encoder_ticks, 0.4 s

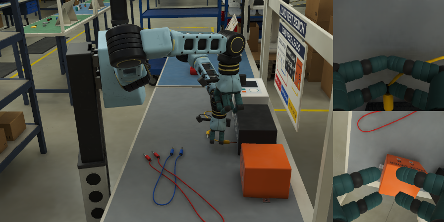R joints 21 123 -14 122 -58 82 109, 340 -394 315, 0 0 -100, 0 100 0, 16, tips 19 -16 109, 19 16 109, -19 16 109, -19 -16 109. L joints 84 -3 -116 75 -85 66 149, 408 -62 25, -7 2 -100, 31 95 0, 0, tips 19 4 110, 19 -6 110, -19 -9 107, -19 8 107. Torso joints 812. Base. Camera 6 -1375 776, 14 91 -40, 99 -16 -4
2289,3452,1884,3437,1382,2980,3292,16,19,-16,109,19,16,109,-19,16,109,-19,-16,109,3004,2015,729,2898,1077,2795,3744,0,19,4,110,19,-6,110,-19,-9,107,-19,8,107,812,0,0,2048

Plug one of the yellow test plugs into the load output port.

2286,3451,1885,3435,1382,2980,3291,16,19,-17,110,19,16,109,-19,16,109,-19,-16,109,2987,1985,740,2807,1092,2809,3685,0,19,-4,104,19,5,101,-19,-2,102,-19,1,103,812,0,0,2048
